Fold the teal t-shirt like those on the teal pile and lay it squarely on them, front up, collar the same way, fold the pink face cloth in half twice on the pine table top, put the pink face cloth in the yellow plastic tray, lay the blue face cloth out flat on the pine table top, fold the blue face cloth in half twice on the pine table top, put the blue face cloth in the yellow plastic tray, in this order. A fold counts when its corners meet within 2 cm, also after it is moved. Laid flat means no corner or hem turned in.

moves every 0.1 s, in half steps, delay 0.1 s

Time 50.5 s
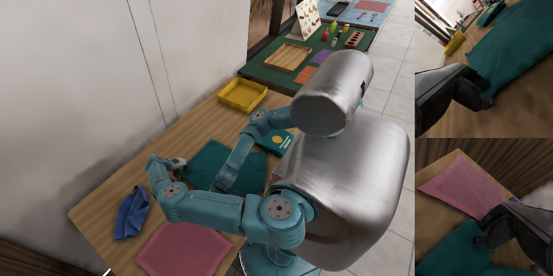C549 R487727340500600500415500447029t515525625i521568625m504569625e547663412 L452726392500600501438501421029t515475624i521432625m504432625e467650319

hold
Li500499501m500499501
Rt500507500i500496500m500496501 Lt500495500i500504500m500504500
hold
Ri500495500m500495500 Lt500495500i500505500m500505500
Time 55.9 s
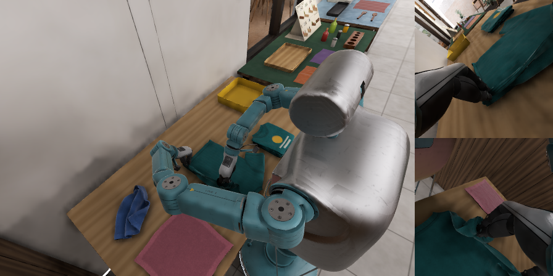C549 R509706369500600500447500415000t514543625i522549625m503550627e566654446 L460717401500600500438500421000t514461626i521448626m504450625e467644323

R523524533500486500500 L509510511
R522528528502486499500e522498515 L507510509
R520530525500488497500 L506510508
R516528523499490498500 L506510508
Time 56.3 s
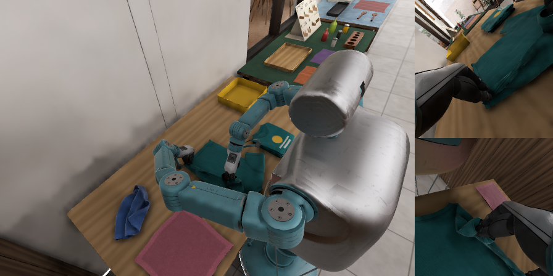C549 R514711376500600500457500410000t514543625i522549625m503550627e572654450 L462718404500600500438500421000t514461626i521448626m504450625e468645326

R516530520500492500500 L505512506
R514530517500492500500 L505512506
R510530513500494500500 L504512505
R507528509500496500500 L502510503
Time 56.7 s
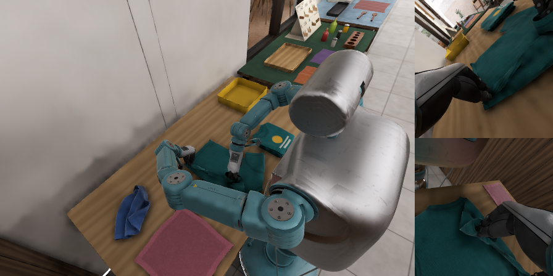C549 R518717381500600500463500407000t514543625i522549625m503550627e576656451 L463721405500600500438500421000t514461626i521448626m504450625e469646327

R506524508500496500500 L501510502
R505520506 L501508502
R502512503502498499500 L501506502
R501506502
